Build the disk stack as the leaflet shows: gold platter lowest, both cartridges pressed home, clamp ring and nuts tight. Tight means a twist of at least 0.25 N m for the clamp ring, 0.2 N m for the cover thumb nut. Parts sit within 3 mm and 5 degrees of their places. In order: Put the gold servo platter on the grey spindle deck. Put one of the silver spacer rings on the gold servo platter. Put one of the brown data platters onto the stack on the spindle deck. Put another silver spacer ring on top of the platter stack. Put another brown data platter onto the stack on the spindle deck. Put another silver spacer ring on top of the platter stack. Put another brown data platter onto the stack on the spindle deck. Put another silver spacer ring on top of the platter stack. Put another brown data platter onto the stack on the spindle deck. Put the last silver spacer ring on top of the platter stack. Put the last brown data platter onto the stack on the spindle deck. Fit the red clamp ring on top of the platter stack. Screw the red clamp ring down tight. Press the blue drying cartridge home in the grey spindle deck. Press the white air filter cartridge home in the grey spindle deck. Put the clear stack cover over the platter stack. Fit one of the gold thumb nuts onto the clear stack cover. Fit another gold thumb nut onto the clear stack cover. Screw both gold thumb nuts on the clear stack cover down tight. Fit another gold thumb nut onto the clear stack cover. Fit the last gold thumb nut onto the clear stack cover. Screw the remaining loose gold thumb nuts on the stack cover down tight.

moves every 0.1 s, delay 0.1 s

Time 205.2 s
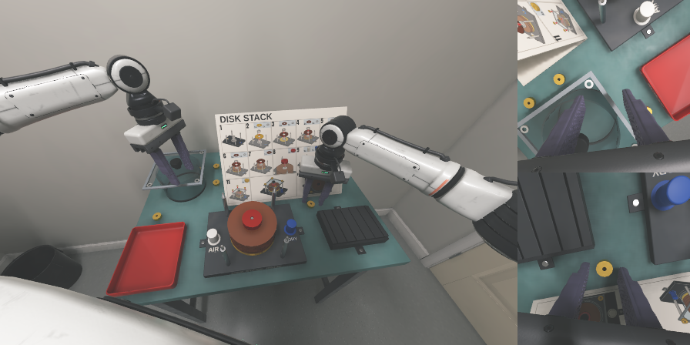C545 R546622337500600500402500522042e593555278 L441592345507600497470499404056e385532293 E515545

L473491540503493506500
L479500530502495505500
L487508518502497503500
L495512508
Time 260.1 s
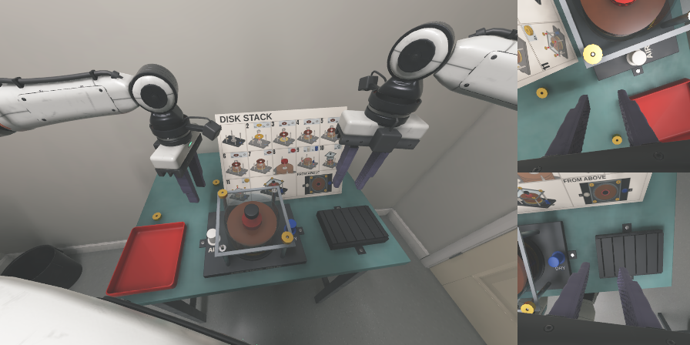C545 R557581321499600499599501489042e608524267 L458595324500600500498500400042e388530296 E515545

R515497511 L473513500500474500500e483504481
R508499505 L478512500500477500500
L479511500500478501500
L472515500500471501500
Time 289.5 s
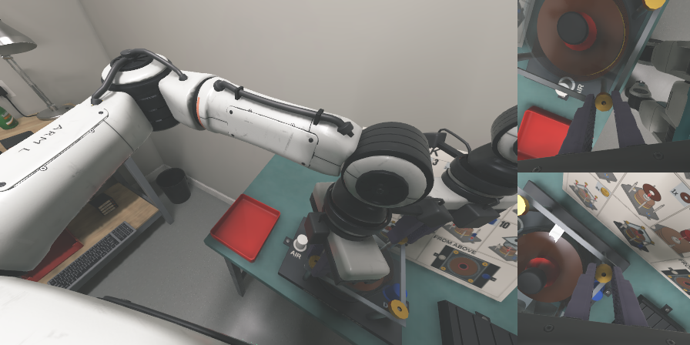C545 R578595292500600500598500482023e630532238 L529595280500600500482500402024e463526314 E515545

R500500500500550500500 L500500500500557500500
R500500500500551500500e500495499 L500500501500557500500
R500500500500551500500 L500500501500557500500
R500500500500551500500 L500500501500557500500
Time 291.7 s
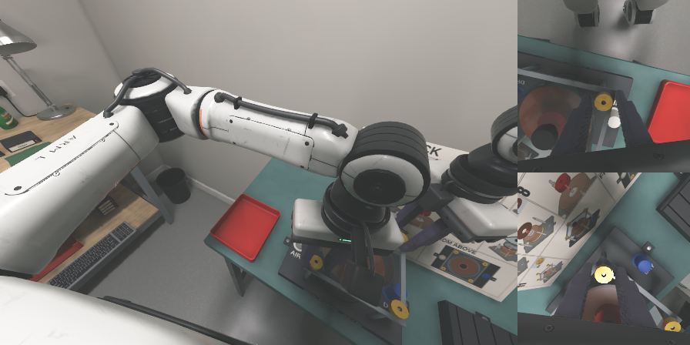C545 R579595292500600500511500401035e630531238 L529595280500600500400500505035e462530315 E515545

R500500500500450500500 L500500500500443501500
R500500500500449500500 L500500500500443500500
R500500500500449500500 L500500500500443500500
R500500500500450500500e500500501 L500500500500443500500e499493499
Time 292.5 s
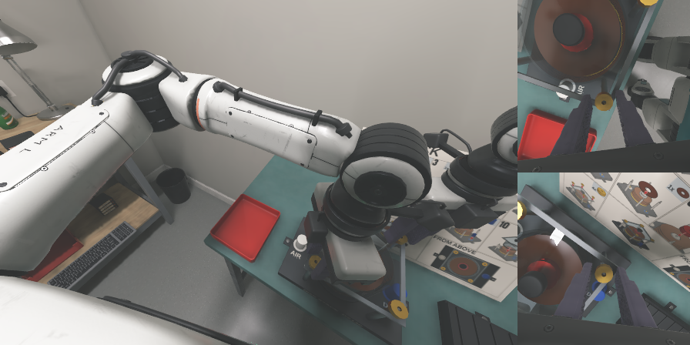C545 R578595292499600500600501506035e630532238 L529595280500600500509500400035e462525314 E515545

R500500500500450500500e500500500 L500500500500443500500
R500500500500449500500 L500500500499443500500
R500500500500449500500 L500500500499443500500
R500500500500450500500e500500500 L500500500500443500500e500489497
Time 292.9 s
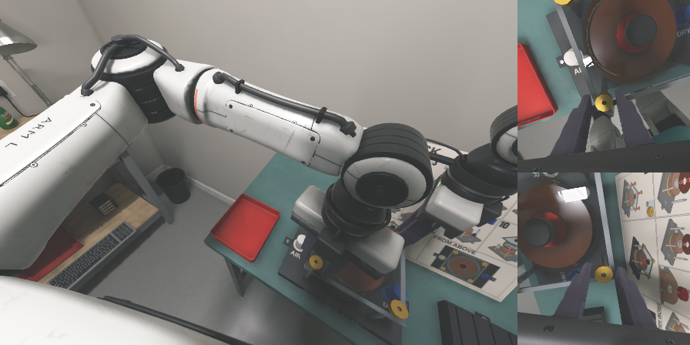C545 R578595292500600500561500580035e630533238 L529595280500600500587500450035e462520313 E515545

R500500501500450500500 L500500500500443500500
R500500500500450500500 L500500500500443500500
R500500500500449500500 L500500500500443500500e500487496
R500500500500452500465 L500500500500446500465
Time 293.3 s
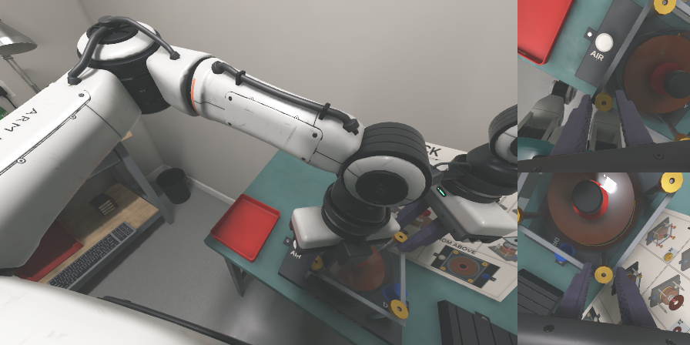C545 R578595293500600500499500600035e630533238 L529595280500600500597500523035e462517312 E515545

R500500500501465500500 L500499500500461500500
R500500500501480500500 L500500500500478500500
R500500500500492500500 L500500500500491500500
hold
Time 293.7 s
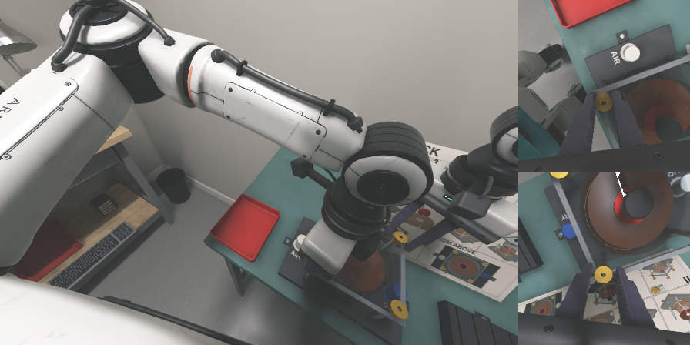C545 R578595292500600501447500585024e630534238 L529595280500600500566500575023e463513311 E515545

R500500500
hold
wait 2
R500500500500516500500e500495499 L501500500500518500500
R500500500500532500500 L501500500500536500500
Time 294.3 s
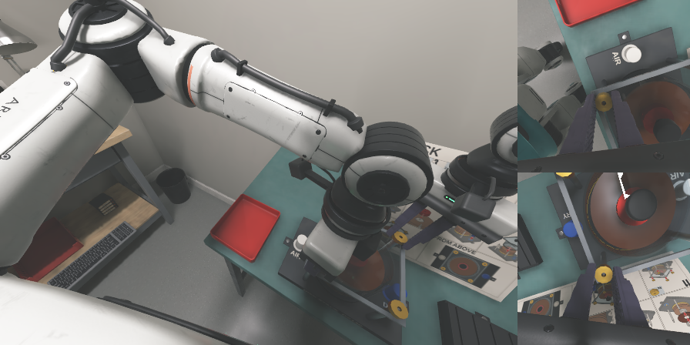C545 R578595292500600500455500589024e630533238 L529595280500600500574500568023e463513311 E515545

R500500500500542500500 L500500500500548499500e499508503
R500500500500548500500 L500500500500554500500
R500500500500550500500 L500500500500556500500
R500500500500550500500 L500500500500557500500
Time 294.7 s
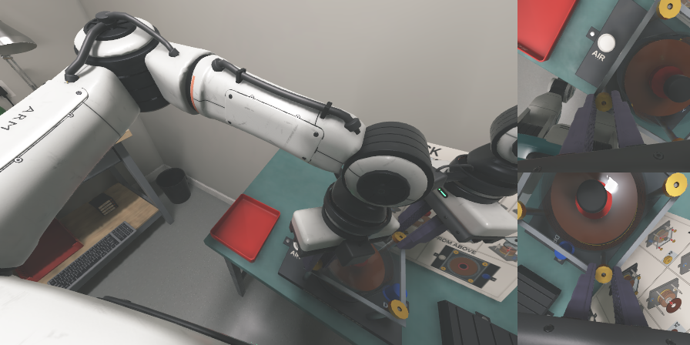C545 R578595292500600500522500598023e630533238 L529595280500600500600500497023e462518312 E515545

R500500500500551500500 L500500500500557500500
R500500500500551500500e500497499 L500500500500557500500e500507502
R500500500500551500500 L500500500500557500500
R500500500500550500500 L500500500500557500500
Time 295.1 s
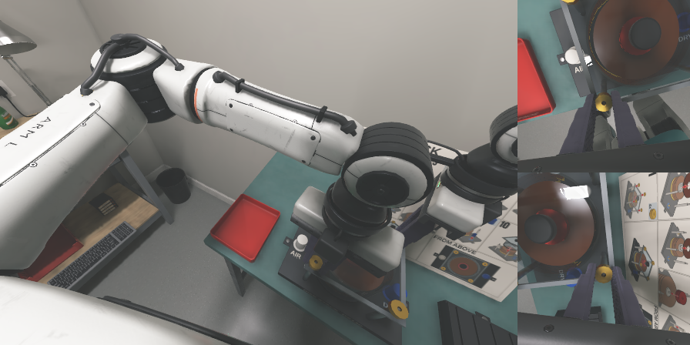C545 R578595293500600500583500555023e630532238 L529595280500600500563500422023e462522313 E515545

R500500500500550500500 L500500500500557500500
R500500500500551500500e500497499 L499500500500557500500e501507501
R500500500500551500500 L499500500500557500500
R500500500500550500500 L499500500500557500500
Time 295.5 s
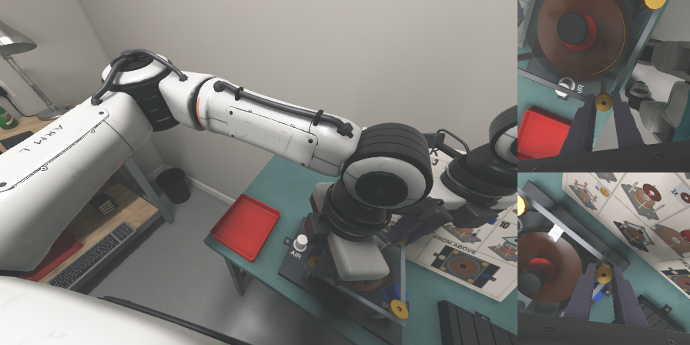C545 R578595293500600500598500482023e630532238 L529595280500600500482500402023e462526314 E515545

R500500500500550500500 L499500501500557500500
R500500500500551500500e500497499 L499500501500557500500e501504500
R500500500500551500500 L500500501500556500500
R500500500500550500500 L500500501500556500500
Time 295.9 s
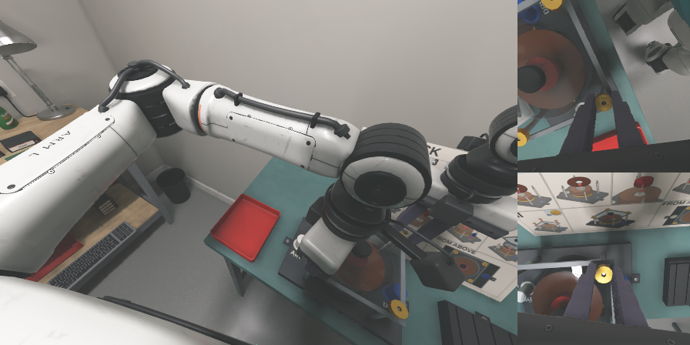C545 R578595293500600500559500419023e630531238 L529595280500600500414500449023e463529315 E515545

R500500500500550500500 L500500501500557500500
R500500500500551500500e500496499 L500500501500557500500
R500500500500551500500 L500500501500557500500
R500500500500548500512 L500500501500554500512e500500500
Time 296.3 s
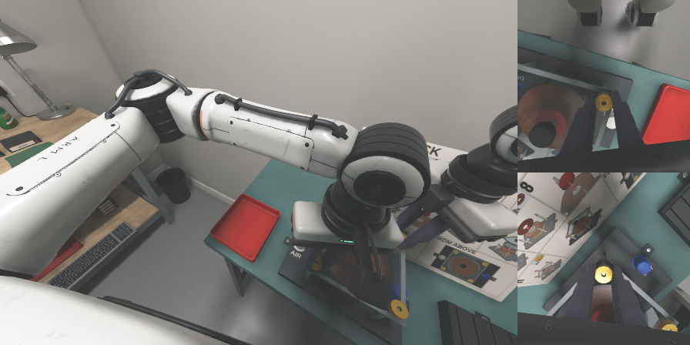C545 R579595293500600500497500400023e630530238 L529595280500600500402500521023e463531315 E515545

R500500500500535500500 L500500501500539500500
R500500500500520500500 L500500501500522500500
R500500500500508500500 L500500501500510500500
hold
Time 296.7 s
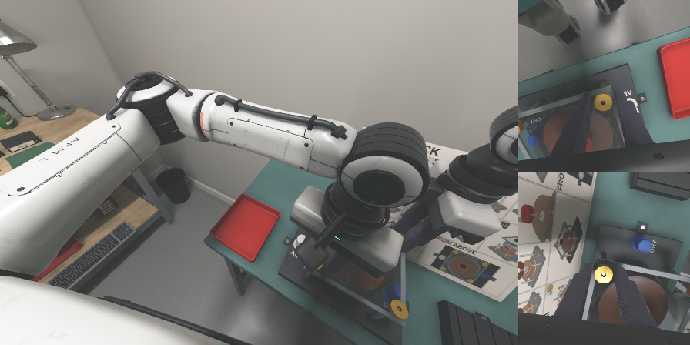C545 R578595292500600500453500412035e630530238 L529596280500600500425500566035e463532315 E515545

hold
hold
hold
R500500500500484500500 L500500500500482500500
R500500500500468500500 L500500500500463500500
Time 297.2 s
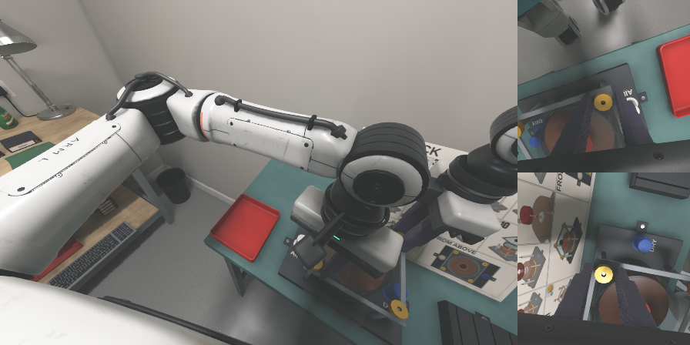C545 R578595292500600500462500408035e630530238 L529596280500600500419500558035e463532315 E515545

R500500500500458500500 L500500500500452500500
R500500500500452500500e500500500 L500500500500446500500
R500500500500450500500 L500500500500443500500
R500500500500450500500 L500500500500443501500e501493499
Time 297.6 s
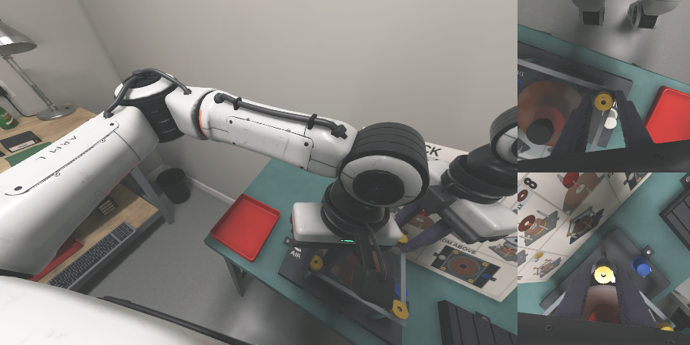C545 R579595292500600500529500404035e630531238 L529595280501600500401501484035e462530315 E515545

R500500500500449500500 L500500500500443501500
R500500500500449500500 L501500500500443500500
R500500500500450500500e500499500 L500500500500444500500e499492499
R500500501500450500500 L499500500500444500500
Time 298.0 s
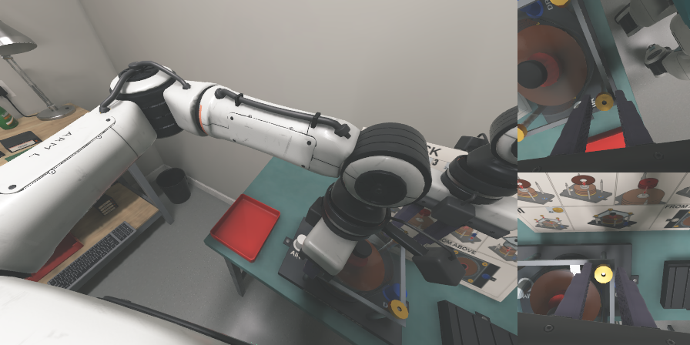C545 R578595292500600500582500443035e630532238 L529596280500600500439500421035e463528315 E515545

R500500500500449500500 L500500500500443500500
R500500500500449500500 L501500500500443500500
R500500500500450500500 L500500500500443500500e500490498
R500500500500450500500e500499500 L499500500500443500500
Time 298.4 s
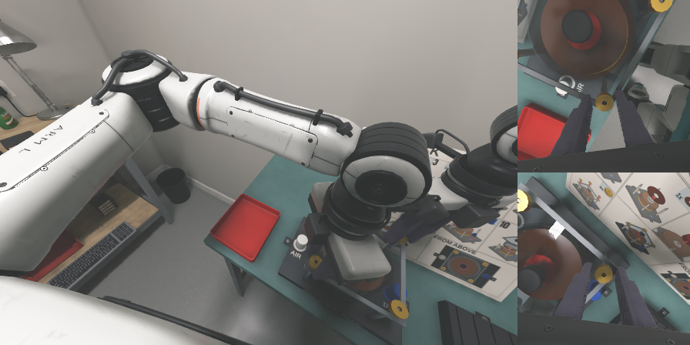C545 R578595292500600500597500525035e630532238 L529596280500600500530500405035e462524314 E515545

R500500500500449500500 L500500500500443500500
R500500500500449500500 L500500500500443500500
R500500500501450500500 L500500500500443500500
R500500500501450500500e500500499 L500500500500443500500e500491498
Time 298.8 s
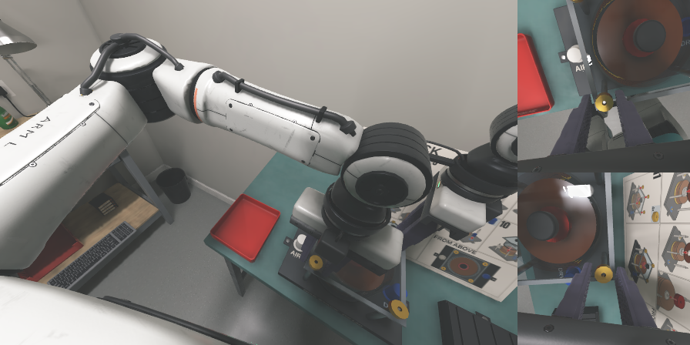C545 R578595292500600500553500585035e630533238 L529595280500600500592500460035e462520313 E515545

R500500500500449500500 L500500500500443500500
R500500500500449500500 L500500500500443500500e500489497
R500500500500450500500 L500500500500444500500
R500500500501452500465 L501499500500447499465
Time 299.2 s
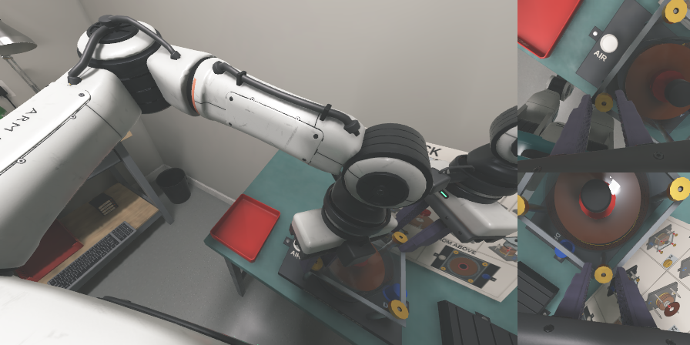C545 R578595292500600500489500599035e630533238 L529596280500600500594500534035e463517312 E515545

R500500500500465500500 L500500499500461499500e499490497
R500500500500481500500 L500500500500477500500
R500500500500492500500 L500500500500490500500
hold
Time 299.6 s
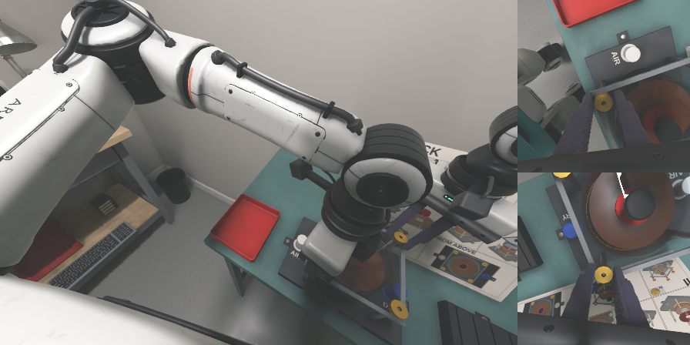C545 R578595292500600500447500585024e630534238 L529596280500600500566500575024e463513311 E515545

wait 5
L501499501
hold
hold
R500500500500516500500e500495499 L501499501500518500500
R500500500500532500500 L501499501500537500500
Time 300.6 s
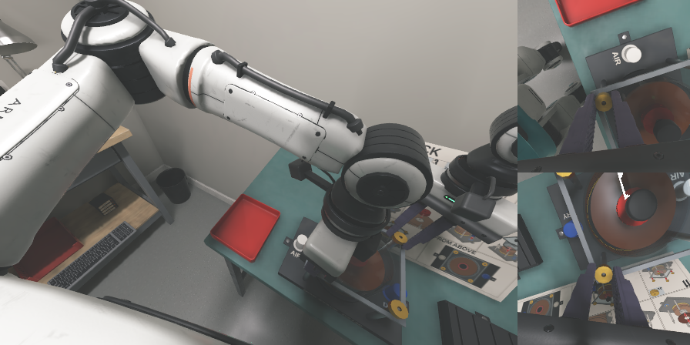C545 R578595292500600500449500586024e630533238 L529596280500600500568500573023e463514311 E515545

R500500500500543500500 L501499501500548500500
R500500500500548500500 L501499501500554500500e500508503
R500500500500550500500 L501499501500557500500
R500500500500550500500 L501499501500557500500
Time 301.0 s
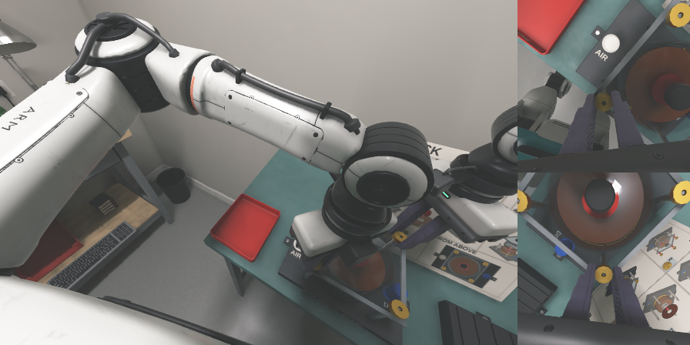C545 R578595292500600500513500599024e630533238 L529596280500600500600500508023e462518312 E515545

R500500500500550500500 L501499501500557500500
R500500500500551500500 L501499501500558500500
R500500500500551500500e500496500 L501499501500558500500e500509502
R500500500500551500500 L500499501500558500500
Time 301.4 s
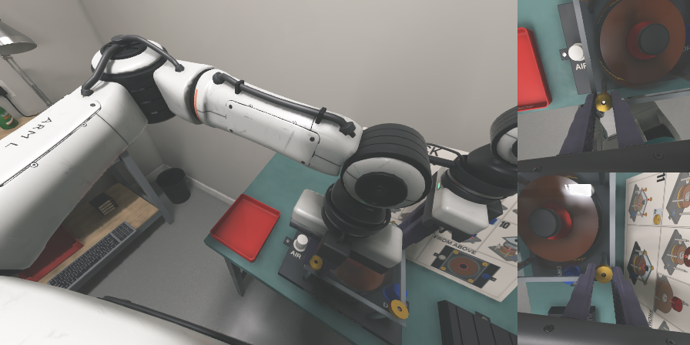C545 R578595292500600500571500570024e630533238 L529596280500600500579500438023e462522313 E515545

R500500500500550500500 L500499501500558500500
R500500500500550500500 L500499501500557500500e500506501
R500500500500551500500 L500499501500556500500
R500500500500551500500e500495499 L500499501500557500500
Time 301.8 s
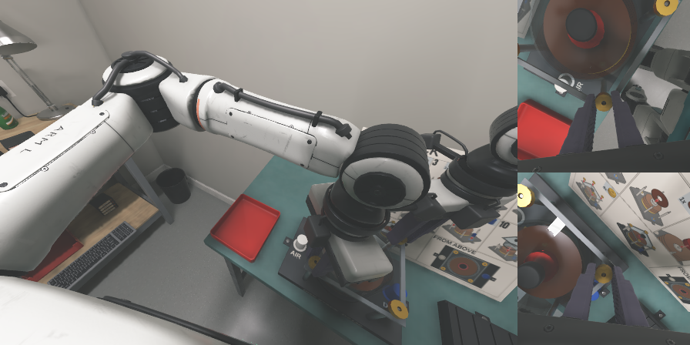C545 R578595293500600501600500492024e630532238 L529596280500600500494500400023e462526314 E515545

R500500500500551500500 L500499501500557500500
R500500500500551500500 L500499501500557500500e501503500
R500500500500550500500 L500499501500557500500
R500500500500550500500 L500499501500557500500
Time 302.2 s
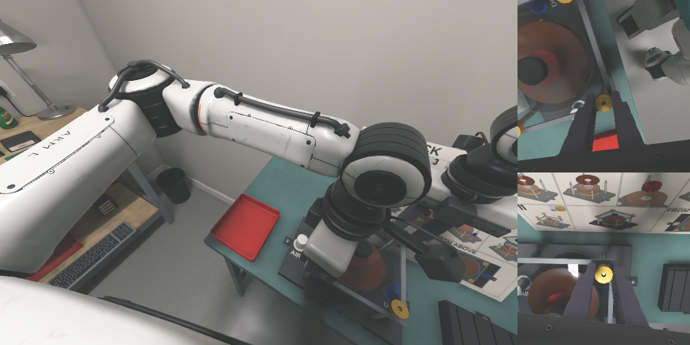C545 R579595293500600500566500425024e630531238 L529596280500600500420500440023e462528315 E515545

R500500500500551500500 L500499501500557500500
R500500500500551501500 L501499501500557500500
R500500500500550501500e500496499 L501499501500557500500e500502500
R500500500500548500511 L501499501500554500512
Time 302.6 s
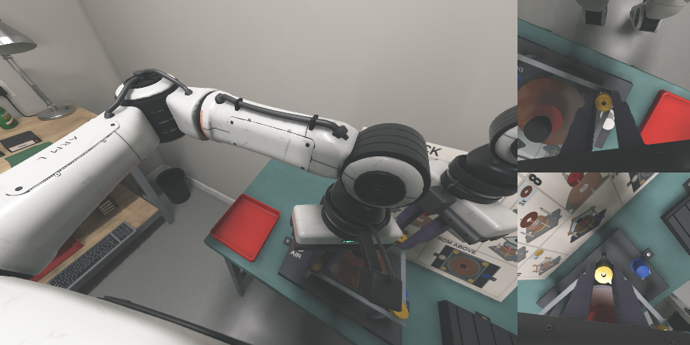C545 R579595292500600500506500400024e630531238 L529596280500600500401500510023e463531315 E515545

R500500500500535500500 L501499501500539500500
R500500500500520500500 L501499501500522500500
R500500500500508500500 L501499501500509500500
R500500500500502500500
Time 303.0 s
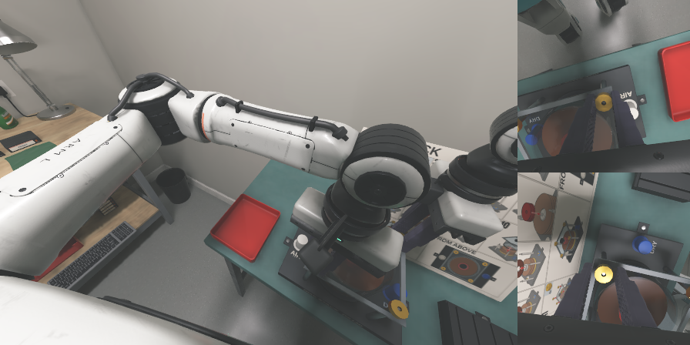C545 R579595292500600500453500412035e630530238 L529596280500600500424500565027e463532315 E515545

L500500500500500500500
hold
hold
hold
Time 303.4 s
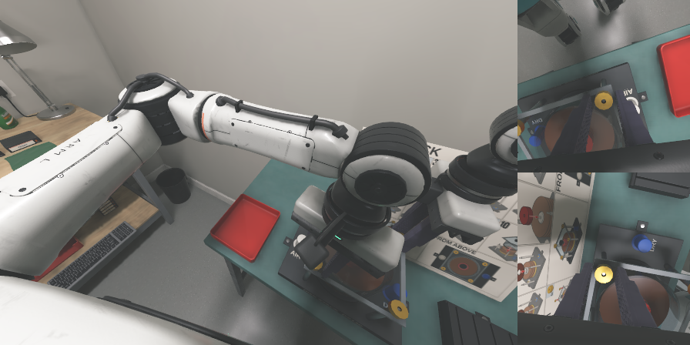C545 R578595292500600500453500412035e630530238 L530596280500600500425500566035e463532315 E515545

hold
hold
L499501500
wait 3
R500500500500484500500 L500500500500482500500
R500500500500468500500 L500500500500464500500
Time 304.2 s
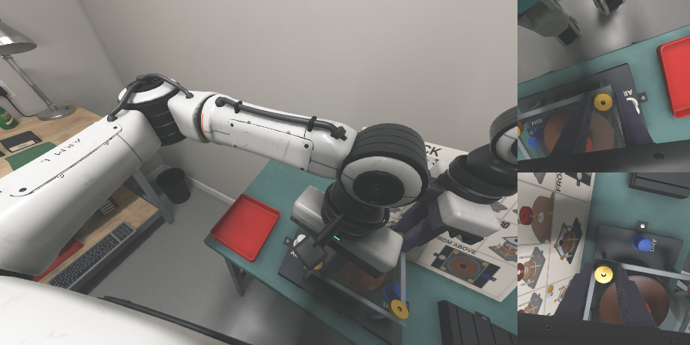C545 R578595292500600500456500410035e630530238 L529596280500600500422500563035e463532315 E515545

R500501500500457500500 L500500500500452500500
R500500500500452500500e500499500 L500500500500446500500e500493499
R500500500500450500500 L500500500500444500500
R500500500500450500500 L500499500500443500500
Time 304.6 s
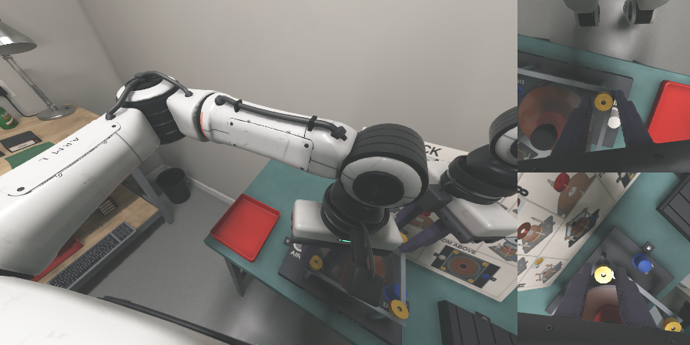C545 R578595292500600500520500402035e630530238 L529596280500600500400500494035e462530315 E515545

R500500500500450500500 L500499500500443500500
R500500501500449500500e500500500 L500500500500443500500e501492499
R500500500500449500500 L500500500500443500500
R500500500500450500500 L500500500500443500500
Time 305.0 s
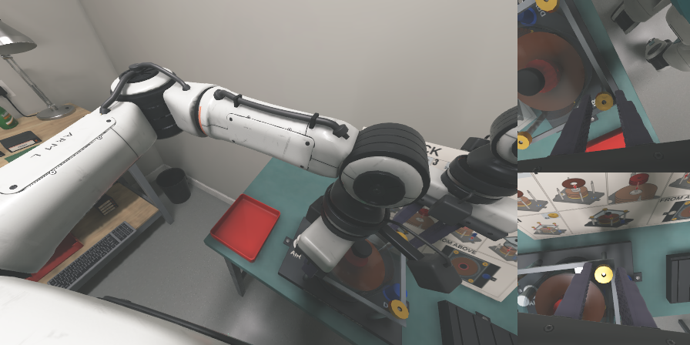C545 R578596293500600500582500443035e630532238 L529596280500600500439501421035e462528314 E515545

R500500500500450500500 L500500499499443500500e499493499
R500500500500449500500 L500500500499443500500
R500500500500449500500e500499500 L500500501500443500500
R500500500500450500500 L500500500500444500500
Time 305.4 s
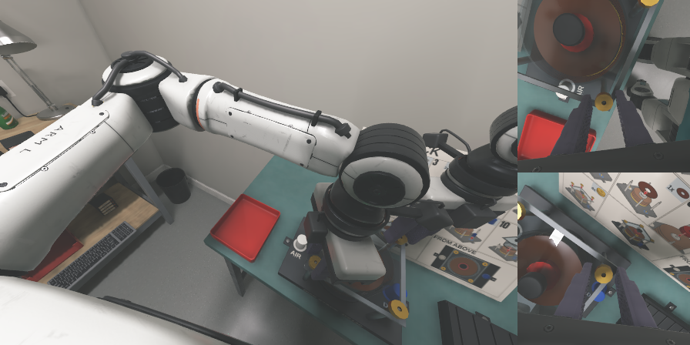C545 R578595292500600500599500515035e630532238 L529596280500600500520500402035e462524314 E515545

R500500500500450500500 L500500499500444500500
R500500500501449500500 L500500500500443500500e502490497
R500500500501449500500 L500500500500443500500
R500500500500450499500 L500500500500443500500
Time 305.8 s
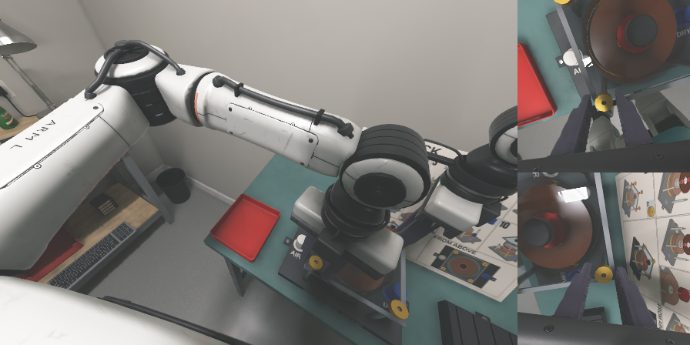C545 R578595292499600500568500573035e630533238 L529596280500600500581500442035e462522313 E515545

R500500500500450499500e500499501 L500500500499443500500e500490497
R500500500500450500500 L500500500500443500500
R500500500500449500500 L500500500500443500500
R500500500500452500465 L500500500500446500465
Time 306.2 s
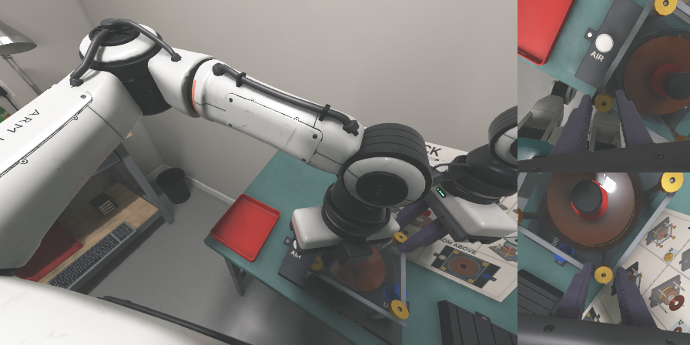C545 R578595292500600500490500599035e630534238 L529596280500600500594500534035e463516312 E515545

R500500500500465500500 L500500500500461500500
R500500500500480500500 L500499500500478499500
R500500500500492500500 L500500500500491500500
hold
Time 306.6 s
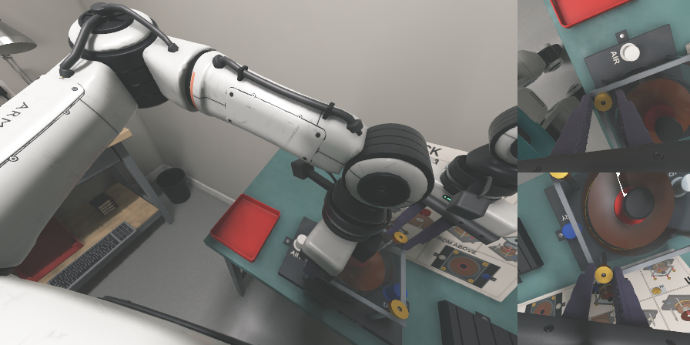C545 R578595292500600500447500585024e630534238 L529596280500600500566500575029e462514311 E515545

L501500500500500500500
hold
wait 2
R500500500500516500500e500496499 L501500500500518500500e500502501
R500500500500532500500 L501500500500537500500
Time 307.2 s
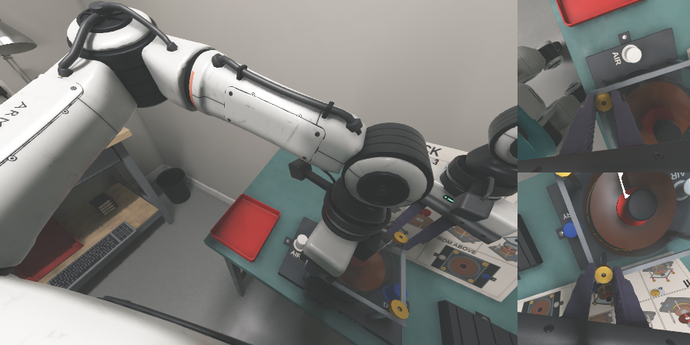C545 R578595292500600500447500585024e630534238 L529596280500600500566500575023e463514311 E515545

R500500500500542500500 L500500500500549500500
R500500500500548500500 L500500500500554500500e499509503
R500500500500550500500 L500500500500556500500
R500500500500551500500e501496498 L500500500500557500500
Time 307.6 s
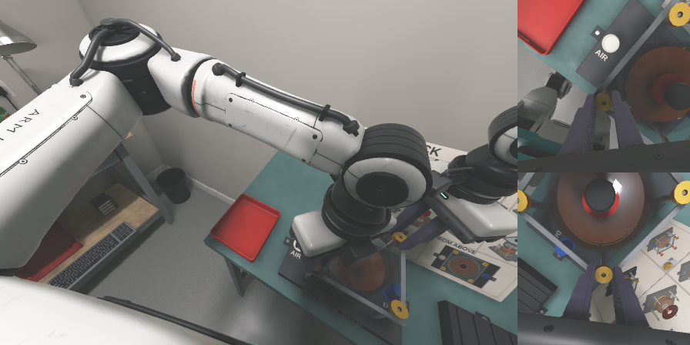C545 R578595292500600500513500599024e630534238 L529596280500600500600500508023e462519313 E515545

R500500500500551500500 L500500500500557500500
R500500500500550500500 L500501500500557500500e500508502
R500500500500550500500 L500500500500557500500
R500500500500551500500 L500500500500557500500
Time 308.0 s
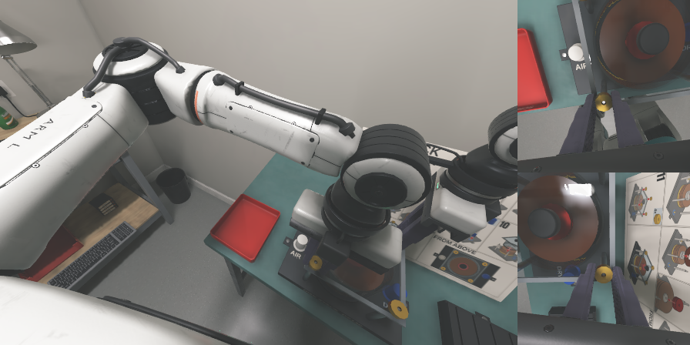C545 R578596292500600500578500563024e630533238 L529596280500600500571500430023e462523314 E515545

R500500500500551500500 L500500500500557500500
R500500500500550500500e500496499 L500500500500557500500e500506501
R500500500500550500500 L500501500500557500500
R500500500500551500500 L500501500500557500500
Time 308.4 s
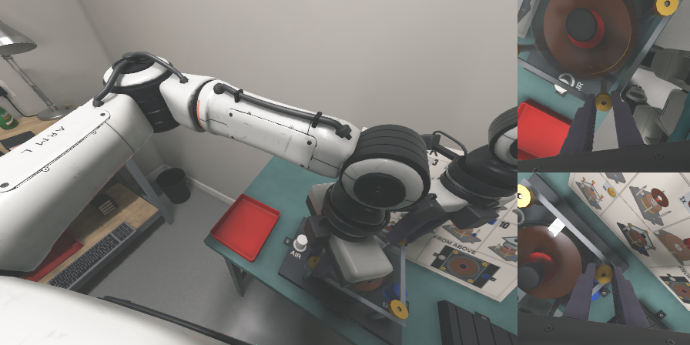C545 R578596292500600500600500501024e630532238 L529596280500600500504500400023e462526314 E515545

R500500500500551500500 L500500501500557501500
R500500500500550500500 L500500501500557501500e502505500
R500500500500550500500 L500500501500557500500
R500500500500551500500e500495499 L500500501500557500500
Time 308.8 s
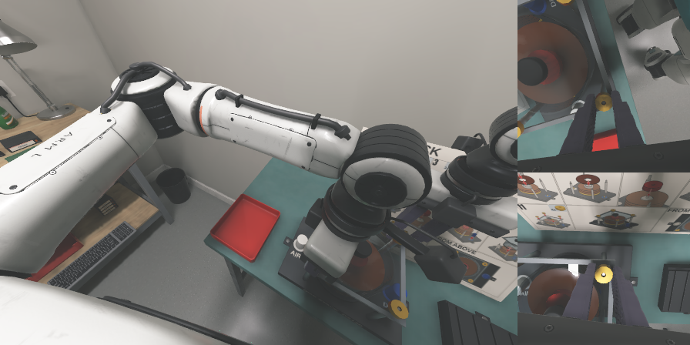C545 R579596293500600500573500432024e630532238 L529596280500600500427500432023e463529315 E515545

R500500500500551500500 L500501501500557500500
R500500500500550500500 L500501501500557500500e501504500
R500500500500550500500 L500500501500557500500
R500500500500548500511 L500500501500554500512
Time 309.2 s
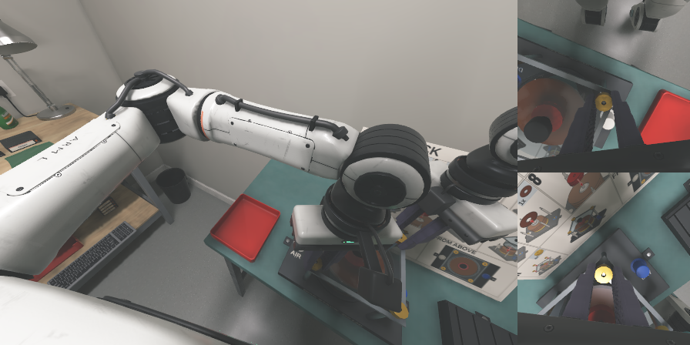C545 R579596293500600500497500400024e630530238 L529596280500600500402500521023e463532315 E515545

R500500500500535500500 L500500501500539500500
R500500500500520500500 L500500501500522500500
R500500500500509500500 L500500501500510500500
hold
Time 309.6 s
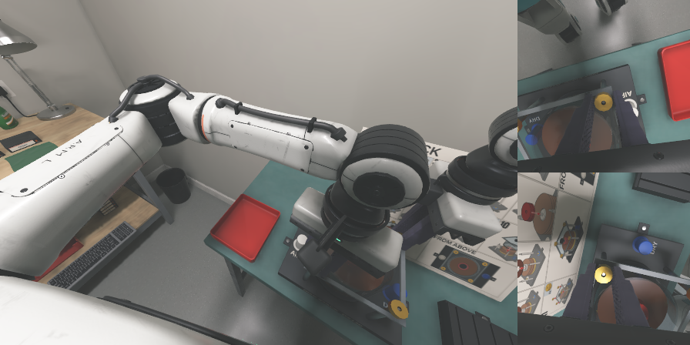C545 R578596292500600500454500411036e630531238 L529596280500600500425500566035e463533315 E515545

hold
hold
hold
R500500500500484500500 L500500500500482500500
R500500500500467500500e500498500 L500500500500463500500e500494499
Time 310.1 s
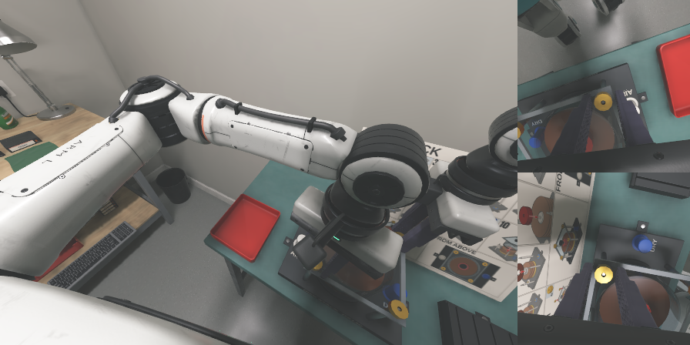C545 R578596292500600500456500410035e630531238 L529596280500600500423500564035e463533315 E515545

R500500500500457500500 L500500500500452500500
R500499500500452500500 L500500500500446500500
R500500500500450500500 L500501500500443500500
R500500500500450500500 L500500500500443500500e500492499
